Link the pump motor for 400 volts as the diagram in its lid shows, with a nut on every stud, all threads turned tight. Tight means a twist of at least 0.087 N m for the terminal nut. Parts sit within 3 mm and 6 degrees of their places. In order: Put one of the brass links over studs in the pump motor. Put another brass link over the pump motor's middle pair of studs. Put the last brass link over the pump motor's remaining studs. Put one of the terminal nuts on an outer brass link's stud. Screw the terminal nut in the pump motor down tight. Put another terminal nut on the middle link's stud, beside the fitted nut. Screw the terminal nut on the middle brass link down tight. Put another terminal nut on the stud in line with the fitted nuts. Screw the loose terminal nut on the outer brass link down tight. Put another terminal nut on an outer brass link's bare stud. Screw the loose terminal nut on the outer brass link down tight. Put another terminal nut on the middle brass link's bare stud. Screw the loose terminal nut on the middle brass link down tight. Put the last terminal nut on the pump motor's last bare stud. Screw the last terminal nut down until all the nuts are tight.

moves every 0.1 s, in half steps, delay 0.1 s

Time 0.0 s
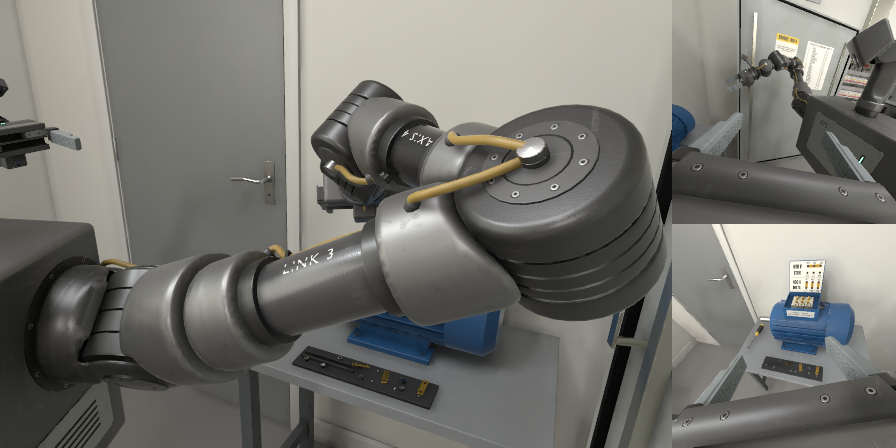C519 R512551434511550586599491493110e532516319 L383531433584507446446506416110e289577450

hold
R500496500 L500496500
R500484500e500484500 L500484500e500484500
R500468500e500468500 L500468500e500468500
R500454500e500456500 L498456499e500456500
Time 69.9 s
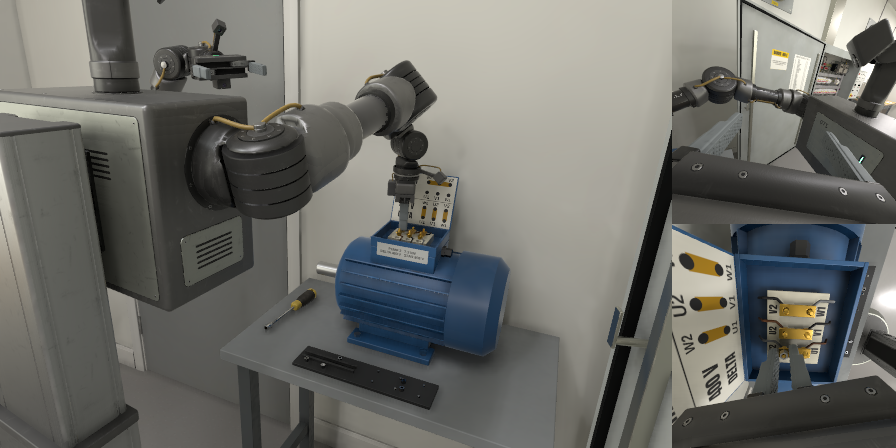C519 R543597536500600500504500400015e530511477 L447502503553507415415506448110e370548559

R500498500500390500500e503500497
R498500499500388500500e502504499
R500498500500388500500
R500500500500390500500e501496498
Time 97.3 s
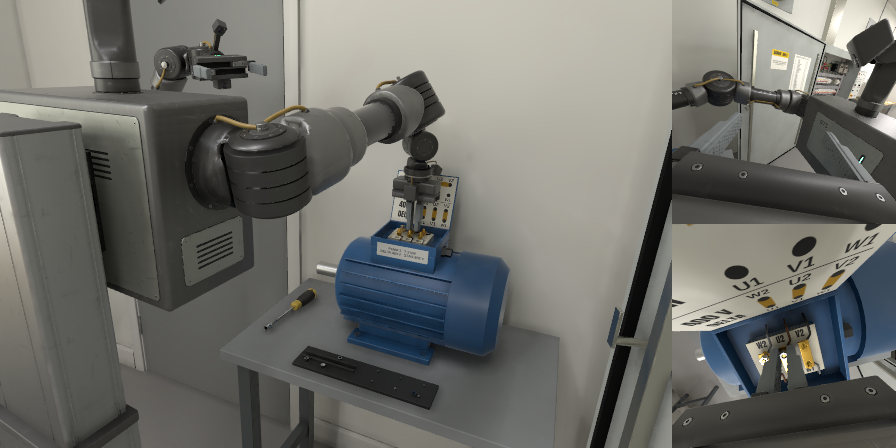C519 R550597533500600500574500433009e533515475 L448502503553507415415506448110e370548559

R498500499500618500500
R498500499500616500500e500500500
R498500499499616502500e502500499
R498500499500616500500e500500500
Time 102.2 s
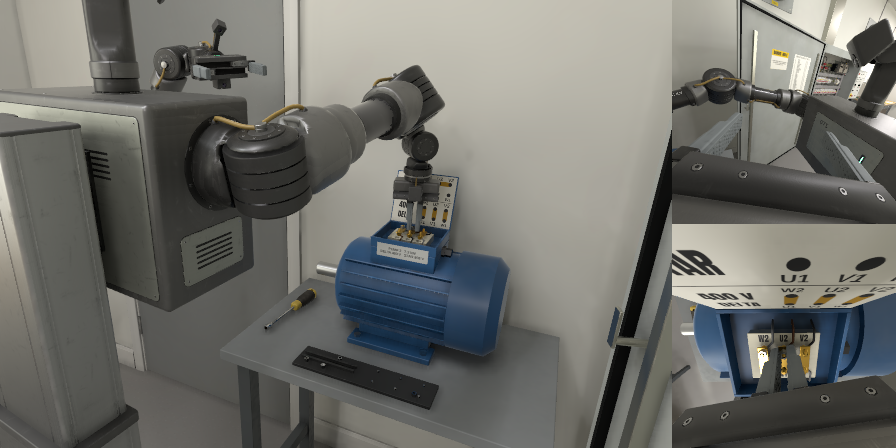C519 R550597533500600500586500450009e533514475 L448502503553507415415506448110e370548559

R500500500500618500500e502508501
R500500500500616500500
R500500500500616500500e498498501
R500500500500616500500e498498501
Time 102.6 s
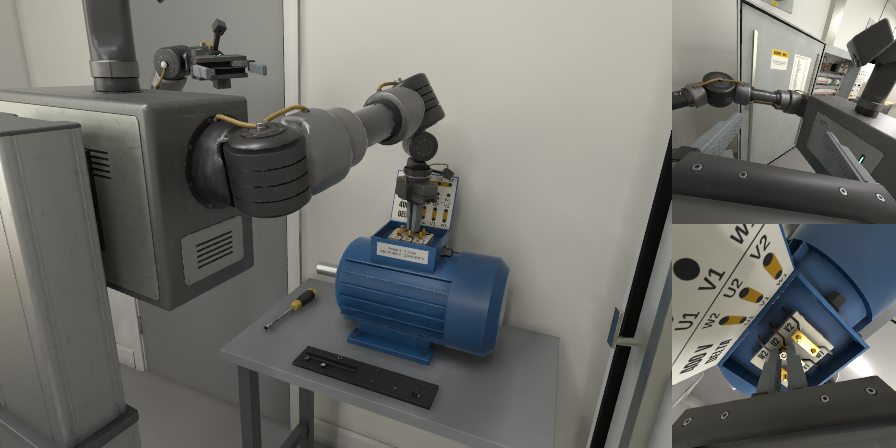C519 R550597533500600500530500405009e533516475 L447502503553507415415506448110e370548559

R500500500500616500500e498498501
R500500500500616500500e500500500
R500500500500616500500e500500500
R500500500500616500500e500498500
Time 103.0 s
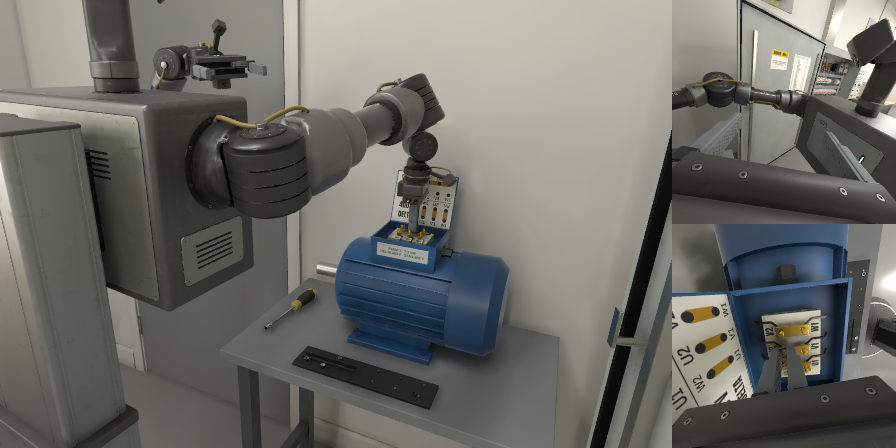C519 R550597534500600500440500420009e533515475 L448502503553507415415506448110e370548559

R500500500500616500500e500500500
R501500498500616500500e500500500
R501498498499616502500e500500500
R499498498499616502500e500500500
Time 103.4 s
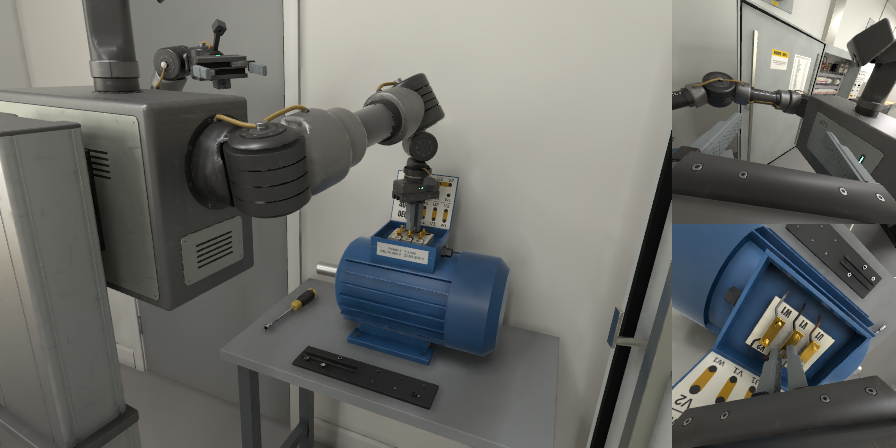C519 R550597534500600500402500480009e533515475 L448502503553507415415506448110e370548559

R499498498500616500500e500500500
R499498498500616500500e500500500
R498498499500616500500
R498498499500608500506e499510502
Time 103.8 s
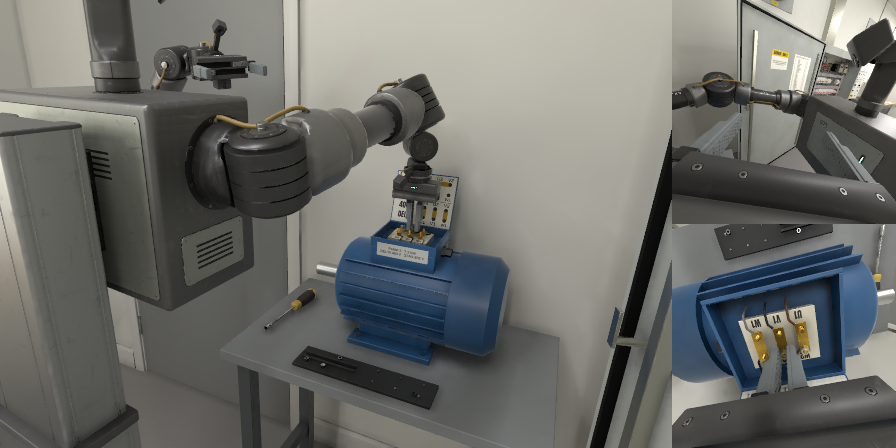C519 R550597534500600500427500568009e533516475 L448502503553507415415506448110e370548559

R498498499500570500500
R498498499500524500500
R498498499500462500500
R500500500500412500500
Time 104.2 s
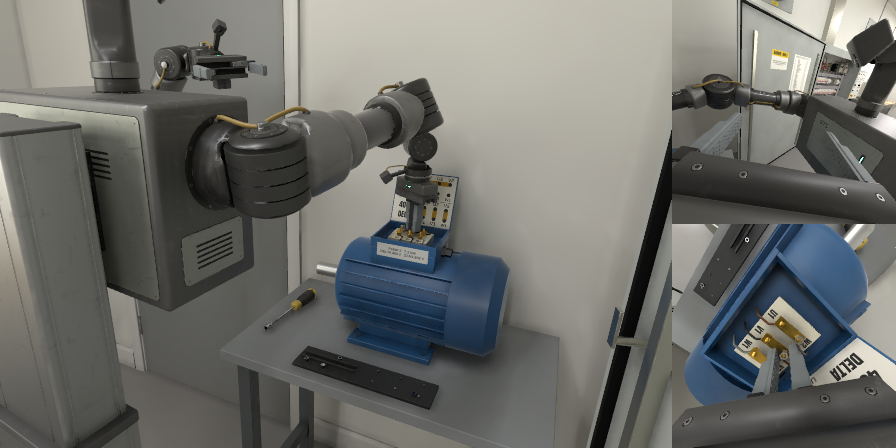C519 R549597533500600500442500581015e533516475 L447502503553507415415506448110e370548559

R500500500500388500500
R500500500500384500500
R501500498500384500500
R501498498500386500500
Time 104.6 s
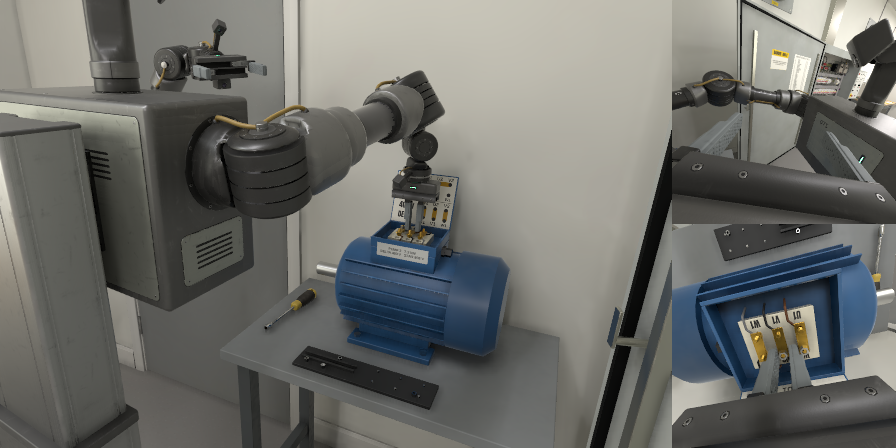C519 R550597534500600500403500523015e533513475 L448502503553507415415506448110e370548559

R500500500500384500500e501490496
R500500500500386500500
R500500500500386500500e500500500
R500498500500384500500e502504499
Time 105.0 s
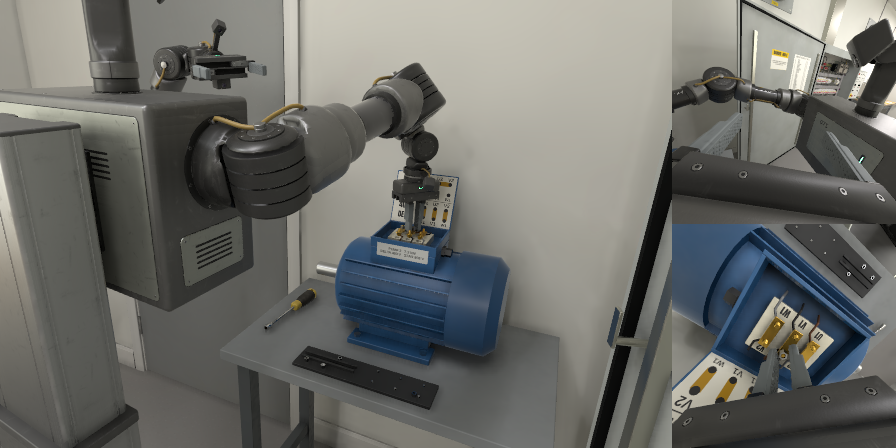C519 R550597533500600500424500435015e533511474 L448502503553507415415506448110e370548559

R500500500500384500500e502508501
R500500500500384500500
R500500500500384500500e501496498
R500498500500386500500e503500497
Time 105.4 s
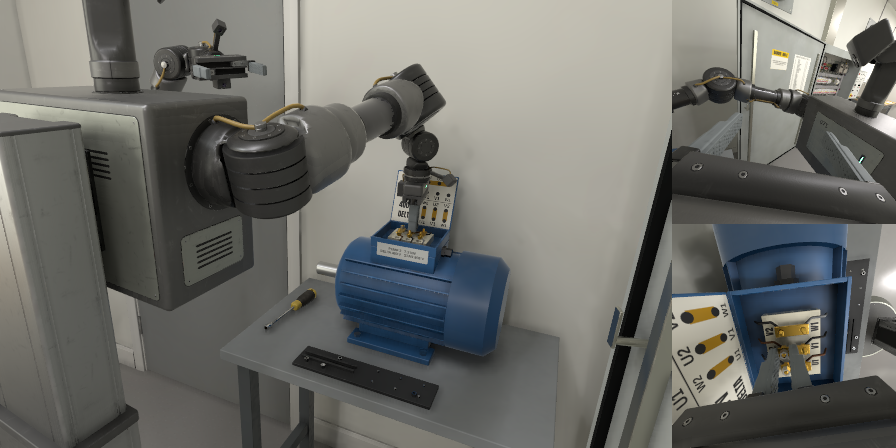C519 R550597533500600500498500400015e533511475 L448502503553507415415506448110e370548559

R500500500500384500500e499506502
R501500498500384500500
R500500500500384500500e503500497
R500498500500384500500e502504499
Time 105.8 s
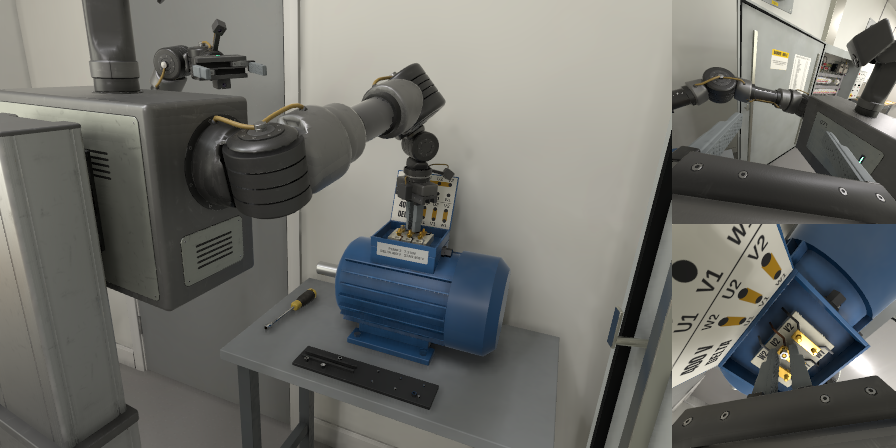C519 R550597533500600500566500424015e533511474 L448502503553507415415506448110e370548559

R500500500500386500500e499506502
R500500500500390500493
R500500500500428500500e503500497
R500498500500470500500
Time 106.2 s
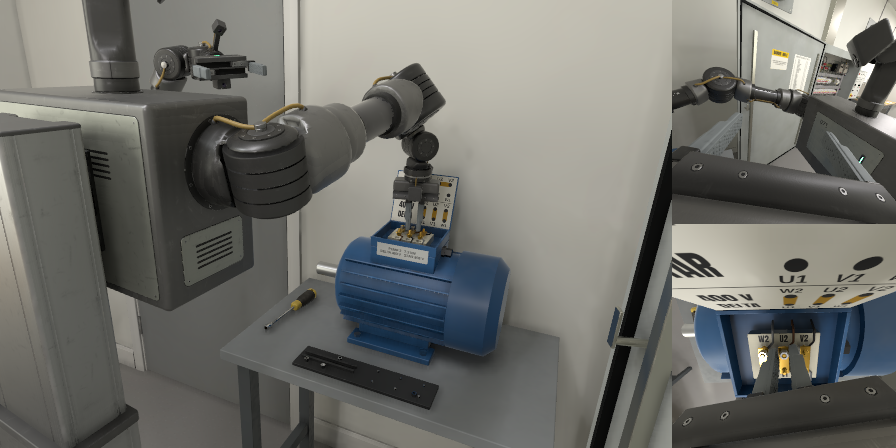C519 R550597533500600500600500496015e533511474 L448502503553507415415506448110e370548559

hold
R498500499500498500500
hold
R498500499500500500497
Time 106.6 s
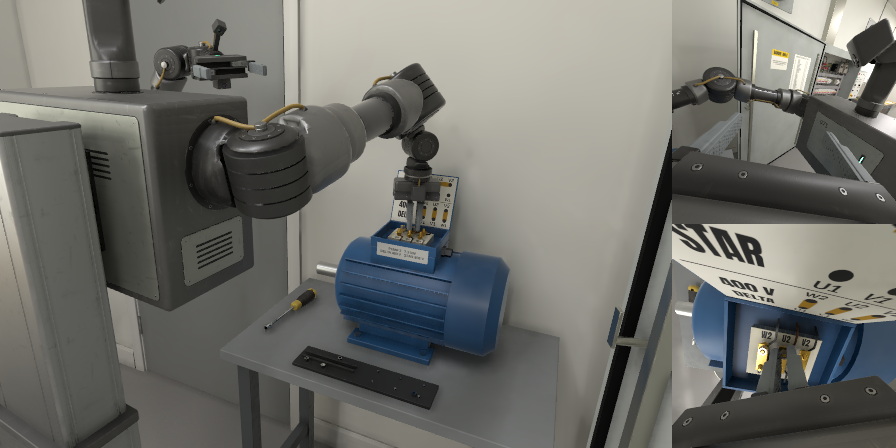C519 R550597533500600500600500499010e533511475 L448502503553507415415506448110e370548559

hold
hold
R498500499499546502500
R498500499499594502500
R498500499500614500500
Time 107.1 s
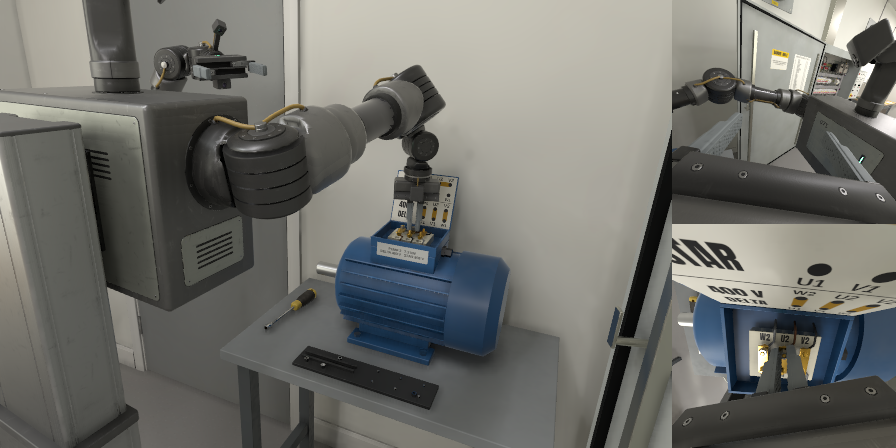C519 R550597533500600500595500468009e533513475 L448502503553507415415506448110e370548559

R498500499500616500500e504512499
R498500499500616500500
R498500499500618500500e500502500
R498500499500616500500e500500500
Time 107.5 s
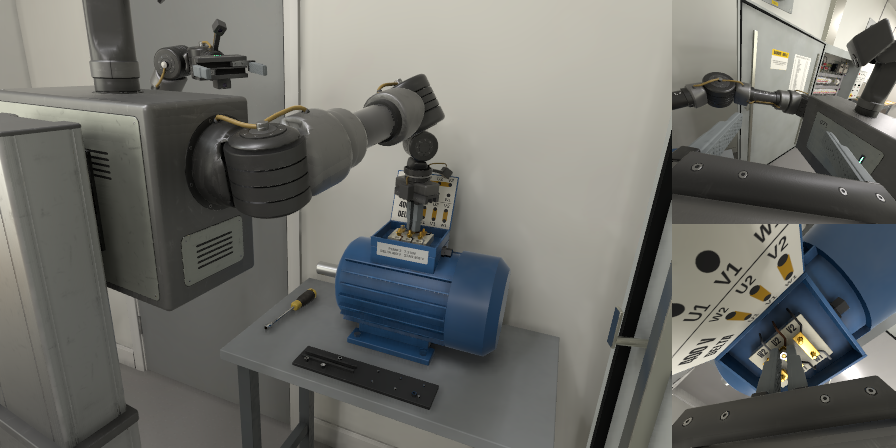C519 R550597533500600500530500404009e533516475 L448502503553507415415506448110e370548559

R498500499500616500500e500500500
R498500499499616502500e500500500
R498500499499614502500e498498501
R498500499500616500500e500498500
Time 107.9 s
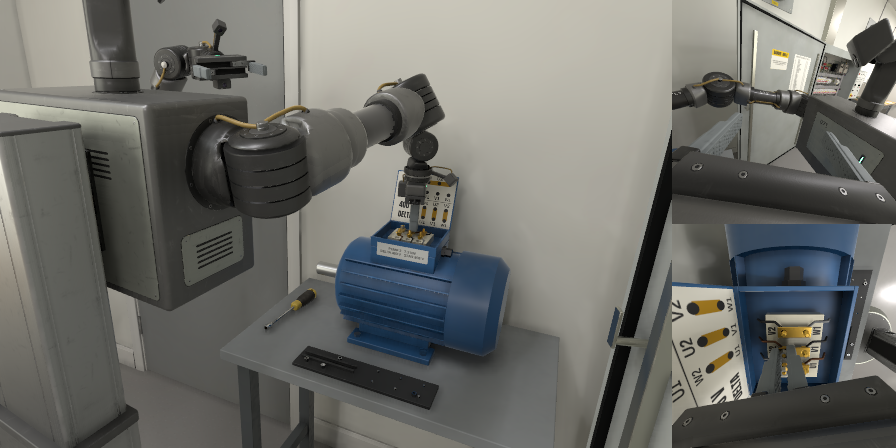C519 R550597533500600500458500409009e533515475 L448502503553507415415506448110e370548559

R498500499500616500500e502502499
R498500499500616500500e500500500
R498500499500616500500e498498501
R498500499500616500500e500500500
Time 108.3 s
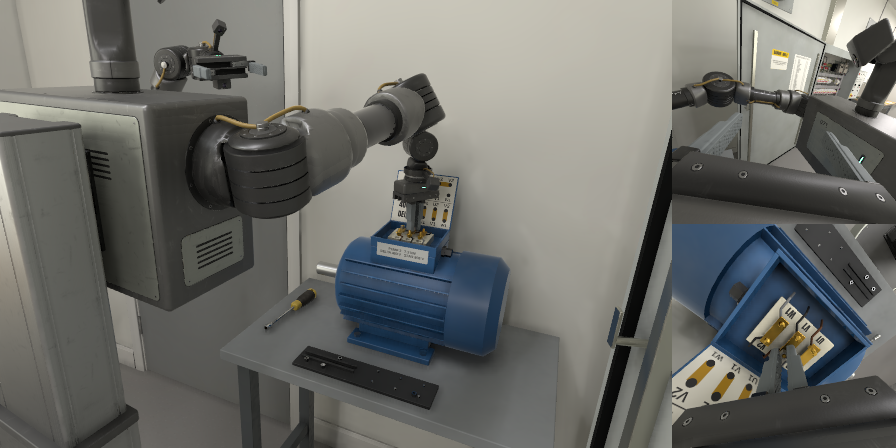C519 R550597533500600500402500481009e533515475 L448502503553507415415506448110e370548559

R498500499499616502500e500502500
R498500499499614502500e500502500
R498500499500616500500e500500500
R500500500500616500500
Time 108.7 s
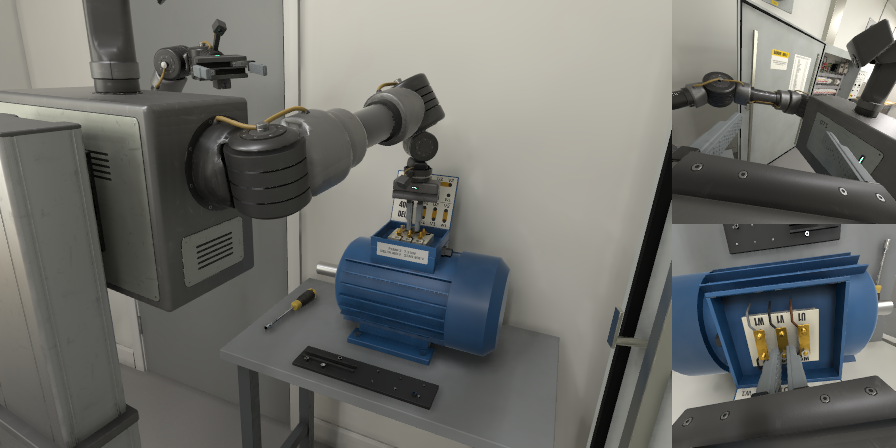C519 R550597533500600500414500551009e533515475 L448502503553507415415506448110e370548559

R500500500500608500506
R500500500500572500500
R500500500500524500500
R500500500500462500500e503484495
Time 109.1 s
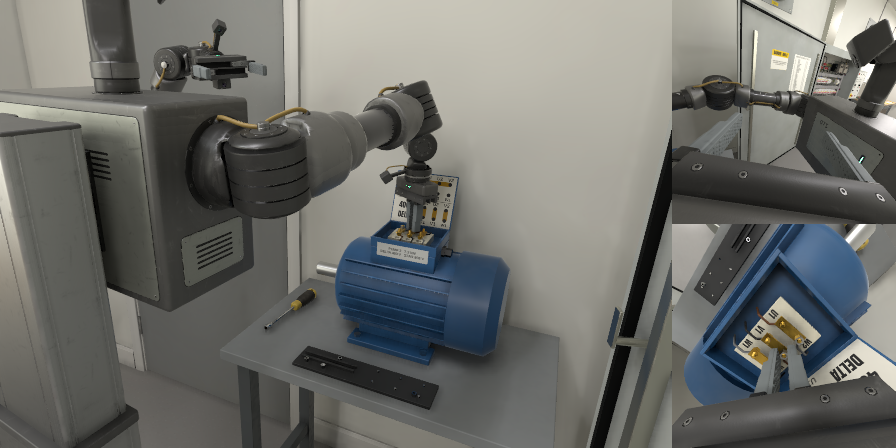C519 R550597533500600500451500587015e533518476 L448502503553507415415506448110e370548559

R500498500500414500500
R501498498500392500500
R500500500502388501500
R500500500500390500500
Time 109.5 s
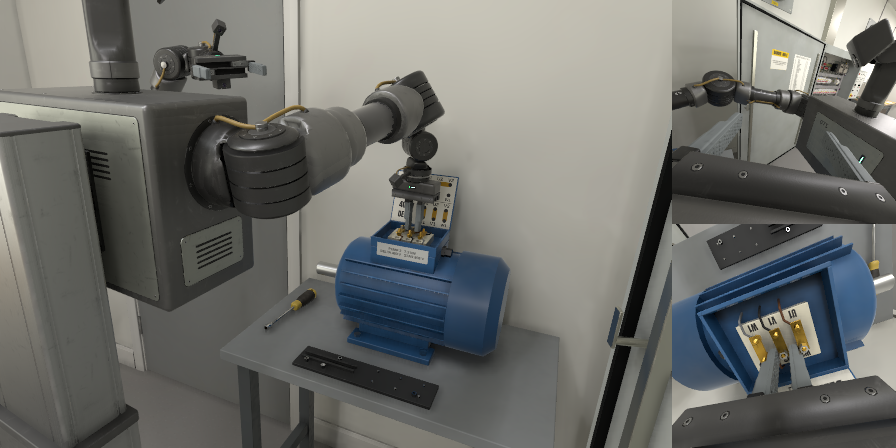C519 R550597533500600500403500526015e533513475 L447502503553507415415506448110e370548559

R500498500500390500500
R498500499500390500500e501494498
R500498500500390500500
R501500498500390500500e499504502
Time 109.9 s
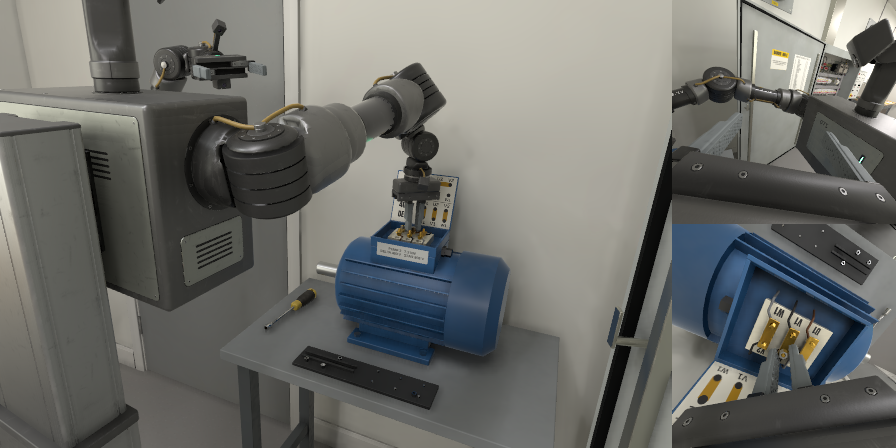C519 R550597533500600500414500449015e533511474 L448502503553507415415506448110e370548559

R500498500500390500500
R501502498500388500500e500500500
R500498500500388500500e500502500
R500500500500388500500e502504499
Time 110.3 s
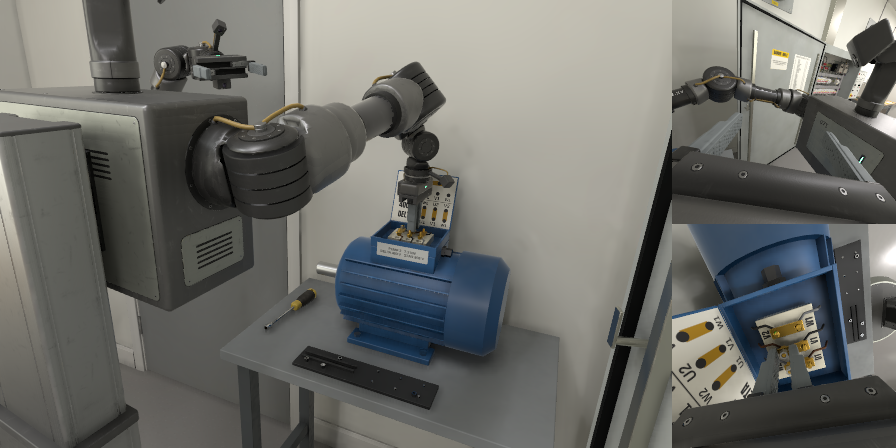C519 R550597533500600500469500405015e533511475 L448502503553507415415506448110e370548559

R500500500500390500500e500500500
R500500500500390500500e500502500
R500500500500390500500
R500500500502390501500e502500499
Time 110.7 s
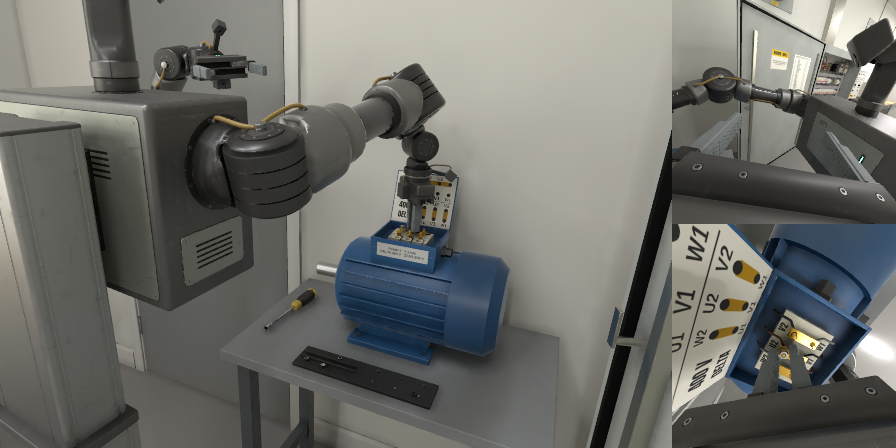C519 R550597533500600500546500411015e532511475 L448502503553507415415506448110e370548559

R500498500502388501500e502500499
R501500498500388500500e502502499
R500498500501388498500e500498500
R500500500500390500500e500502500
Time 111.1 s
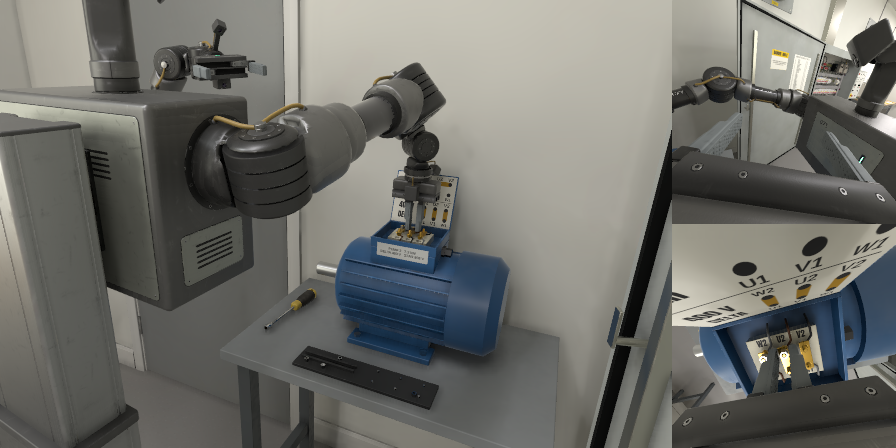C519 R550597533500600500598500482015e533511474 L448502503553507415415506448110e370548559

R500500500500388500500e500502500
R500500500500390500500e500502500
R500500500500390500500e500500500
R500500500500390500500e500500500
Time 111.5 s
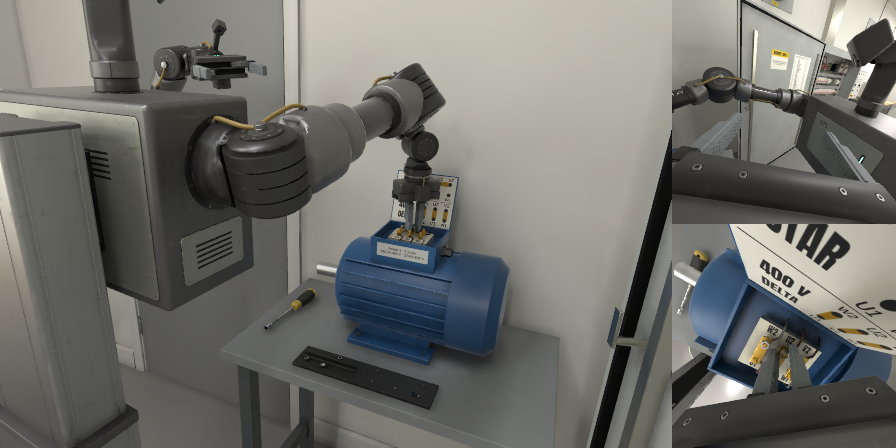C519 R550597533500600500587500550015e533511475 L448502503553507415415506448110e370548559

R498500499500396500485
R498500499500432500500
R500498500500470500500
hold
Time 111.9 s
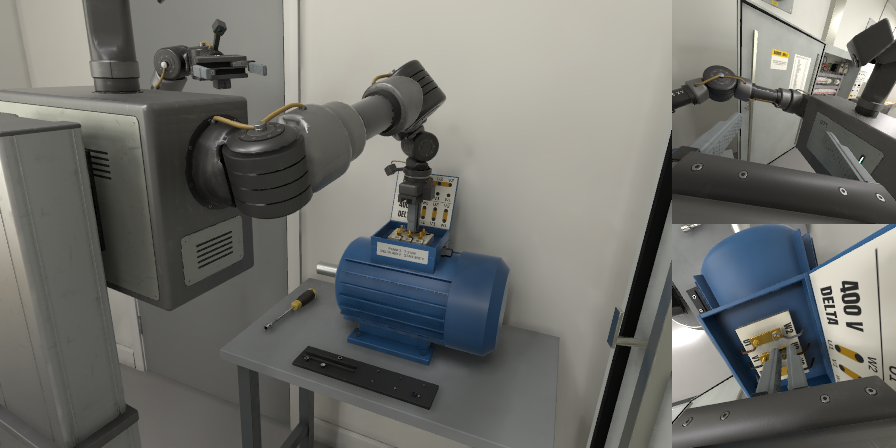C519 R550597533500600500551500586009e532510474 L448502503553507415415506448110e370548559

hold
hold
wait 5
R500496500500546500500
R500496500500592500500
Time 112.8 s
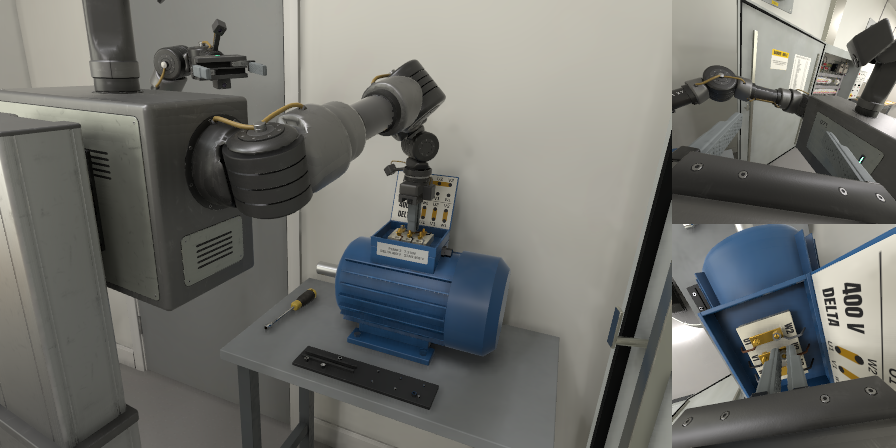C519 R550597533500600500560500580009e533511475 L448502503553507415415506448110e370548559

R500496500500614500500
R500496500500616500500
R498496499500616500500
R498496499500614500500e502504499
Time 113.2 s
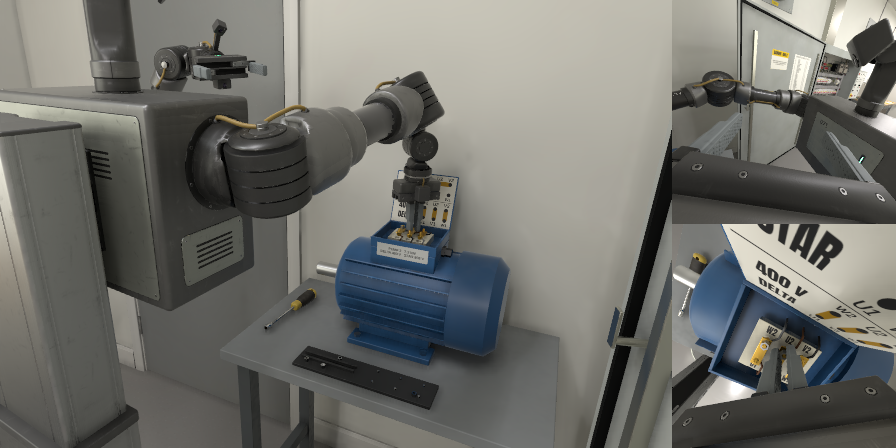C519 R550597534500600500600500509009e533516475 L448502503553507415415506448110e370548559

R498496499500616500500e503496497
R498496499500614500500e503496497
R498496499500616500500e500498500
R498496499500616500500e500498500
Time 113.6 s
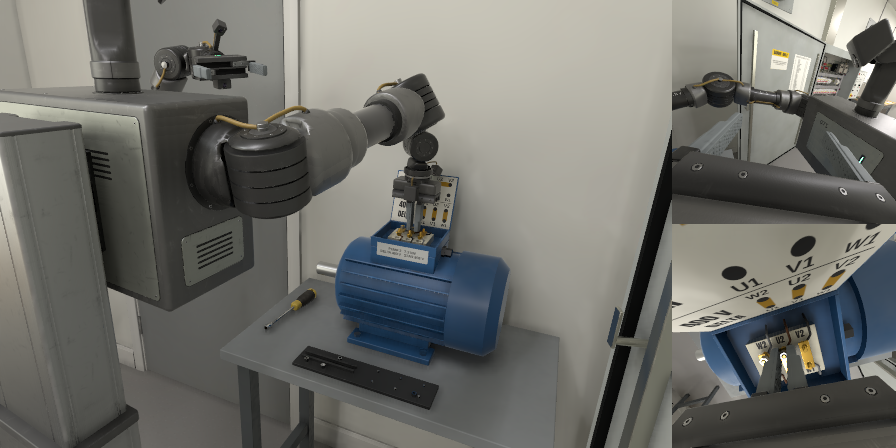C519 R550597534500600500566500425009e533515475 L448502503553507415415506448110e370548559

R498496499500616500500e498496501
R498496499500616500500
R498496499500614500500e500500500
R498496499500616500500e501494498
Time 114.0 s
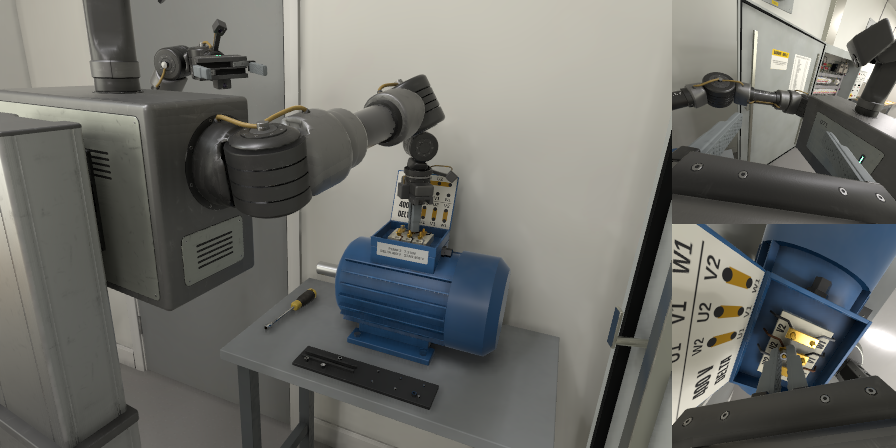C519 R550597533500600500498500400009e533516475 L448502503553507415415506448110e370548559

R498496499500616500500e501494498
R498496499500616500500e500500500
R498496499500616500500e500498500
R498496499500614500500e498496501
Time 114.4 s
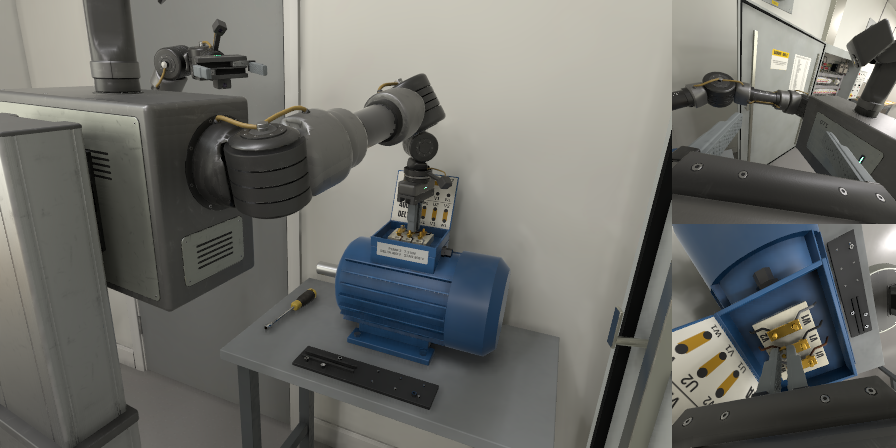C519 R550597533500600500418500442009e533515475 L448502503553507415415506448110e370548559

R498496499500616500500e500500500
R498496501500612500500e500502500
R498496501500592500500e498498501
R498496499500566500500
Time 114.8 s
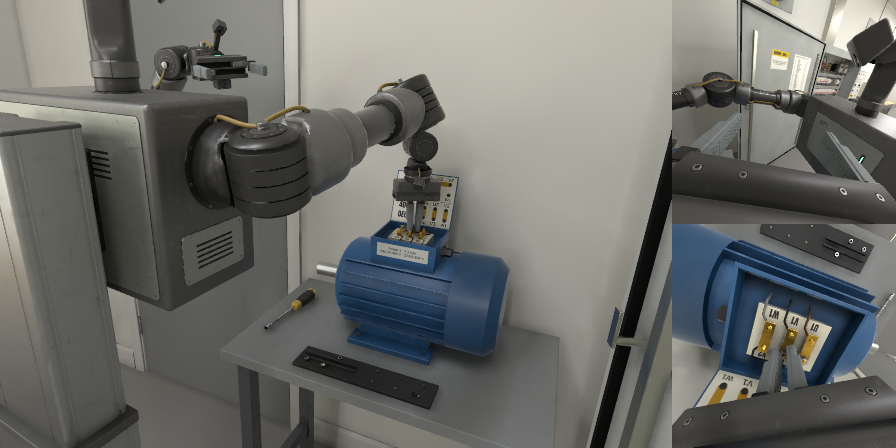C519 R550597533500600500400500505009e533515475 L448502503553507415415506448110e370548559

R498496499500536500500
hold
hold
R498498499500500500500
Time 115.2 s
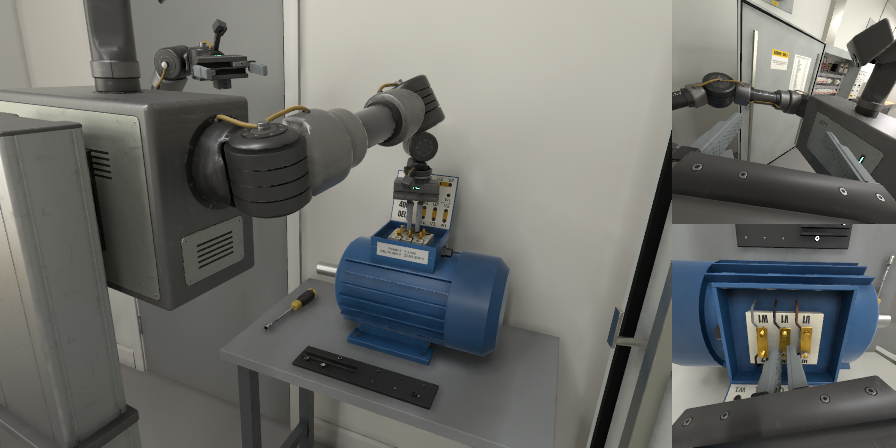C519 R550597533500600500402500520009e533516475 L448502503553507415415506448110e370548559

hold
hold
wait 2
R498498499500500500510
R498498499500500500506
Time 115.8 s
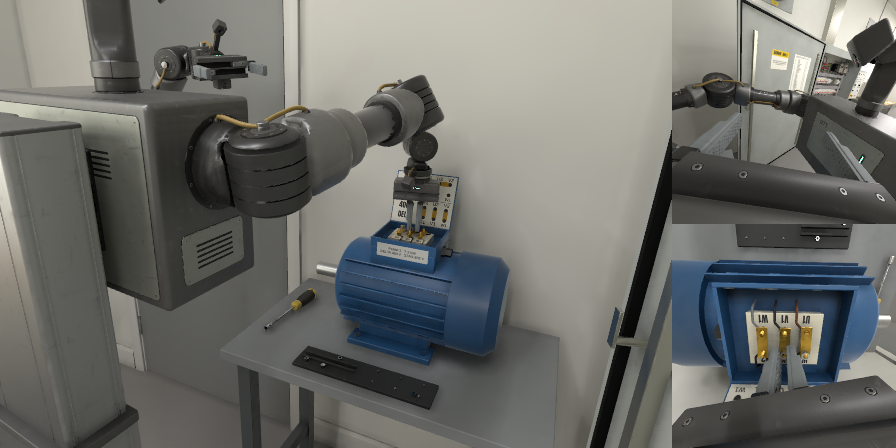C519 R550597533500600500402500520010e533516475 L448502503553507415415506448110e370548559

hold
R501500498
hold
hold
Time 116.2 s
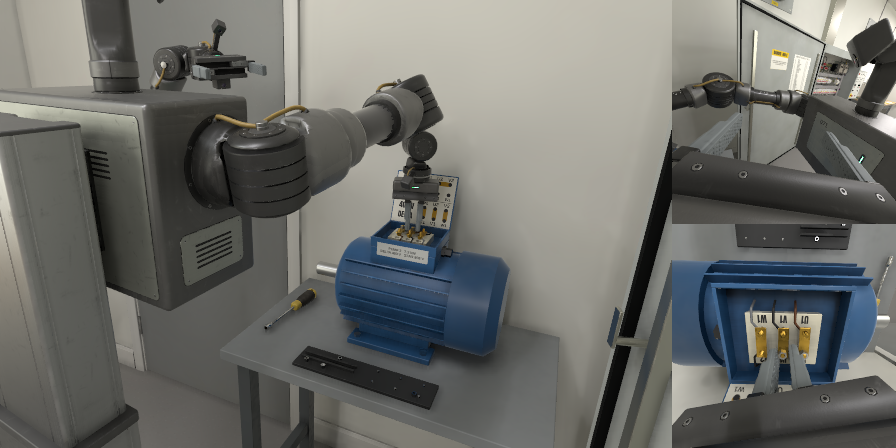C519 R549597533500600500402500520015e533516475 L447502503553507415415506448110e370548559

R501494498
R499476496501496498500
R495462486503490497500e524456471
R489462464507482496500e555446440
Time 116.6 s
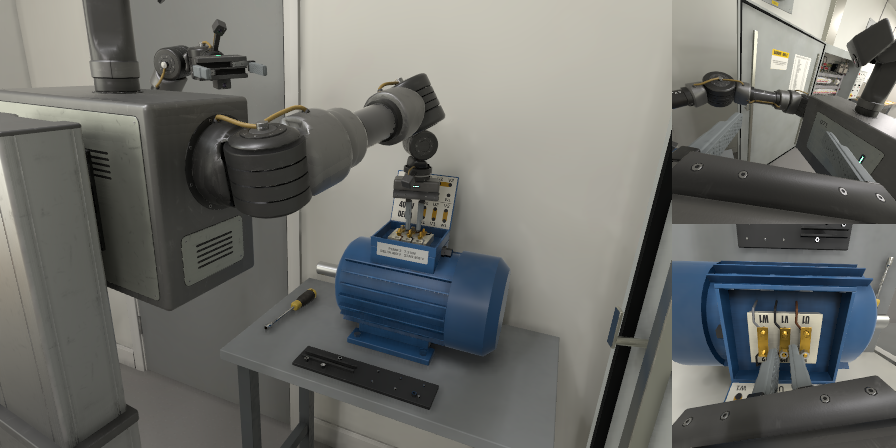C519 R550594533501600500402501518015e535512473 L448502503553507415415506448110e370548559

R484468444510474492500e574450414
R482480433513470491500e574464408
R480486428513468489504
R475492429514466487500
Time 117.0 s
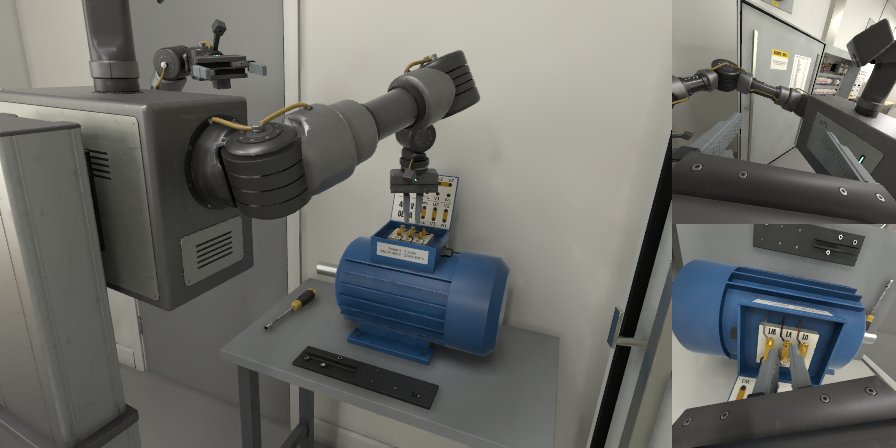C519 R546588519507599510400508497015e550503454 L448502502553507415415506448110e370548559

R475498429512466487500
R477506430509466488500
R481512433507466487500
R482520435506466485500
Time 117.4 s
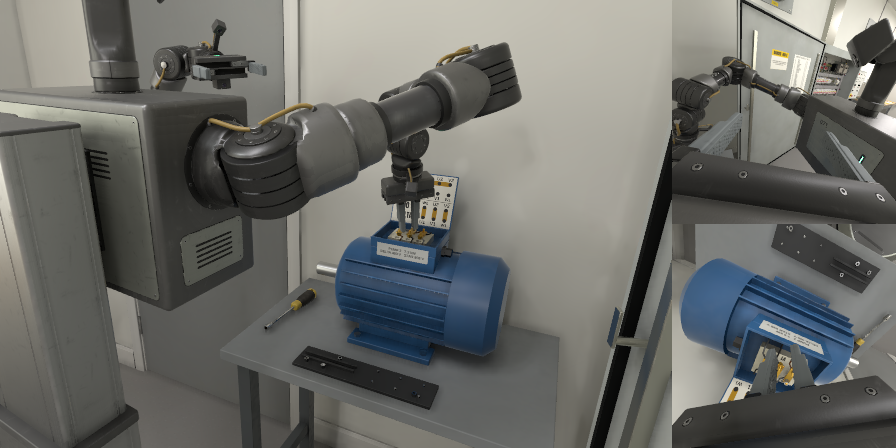C519 R541589505514597521406519473019e559502440 L447502503553507415415506448110e370548559

R484530436504466486500e518508463
R483540438500466485500
R486546443497466487500
R487554447495464486500
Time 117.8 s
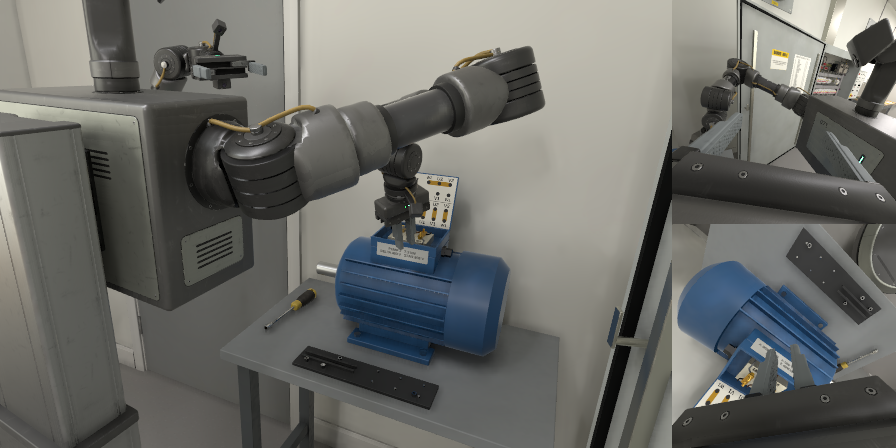C519 R538597492518595526418529451019e563505433 L447502503553507415415506448110e370548559

R490562450495464488500
R492570452492466490500
R493576455492466490500
R492578459490466489500
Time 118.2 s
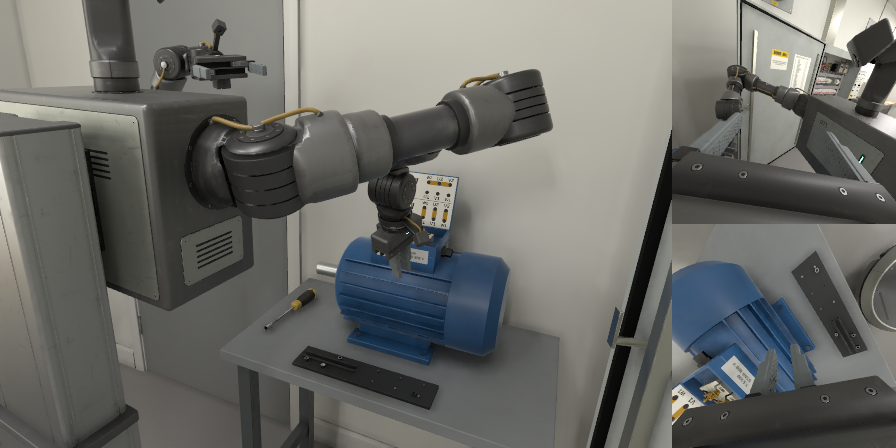C519 R536609483519595526433532433019e565516432 L448502503553507415415506448110e370548559

R494578461489466489500e501550511
R495576464487468488500e500550516
R497576466485468488500e500568508
R498576468482470489500e496574507
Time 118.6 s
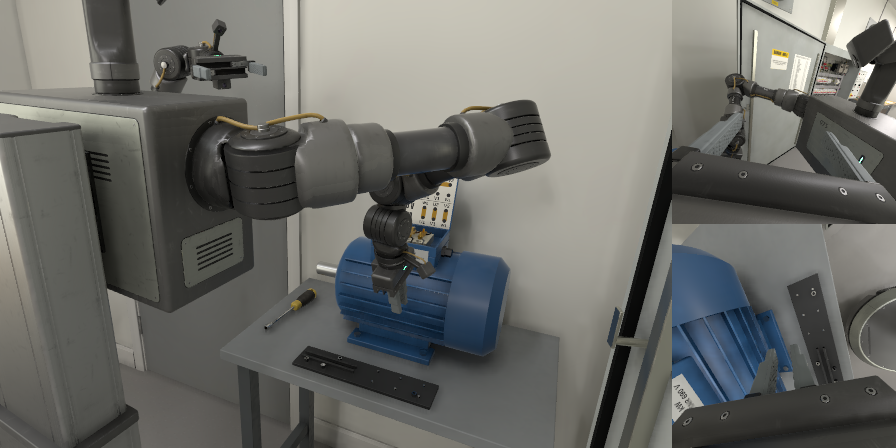C519 R535627474521595522457529415019e566528434 L447502503553507415415506448110e370548559

R500578469480470489500
R502572476480472489500
R502572478478472488500
R501568482474474489500e477560531
